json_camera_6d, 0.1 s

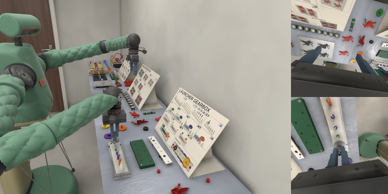R -154 187 929, -3 93 37, -95 9 -30, 11. L -84 -177 1289, -3 93 37, 28 36 -89, 110. Base. Camera 613, 3 -93 -37
{"right": {"position": [-0.154, 0.187, 0.929], "rotation": [0.308, 0.357, -0.882, -0.951, 0.088, -0.296], "gripper": 0.011}, "left": {"position": [-0.084, -0.177, 1.289], "rotation": [0.961, -0.074, 0.268, 0.276, 0.364, -0.889], "gripper": 0.110}, "base": [0.000, 0.000, 0.000]}

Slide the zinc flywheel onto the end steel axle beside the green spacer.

{"right": {"position": [-0.154, 0.207, 0.937], "rotation": [0.308, 0.356, -0.882, -0.951, 0.090, -0.295], "gripper": 0.000}, "left": {"position": [-0.084, -0.177, 1.289], "rotation": [0.960, -0.074, 0.268, 0.276, 0.364, -0.890], "gripper": 0.110}, "base": [0.000, 0.000, 0.000]}
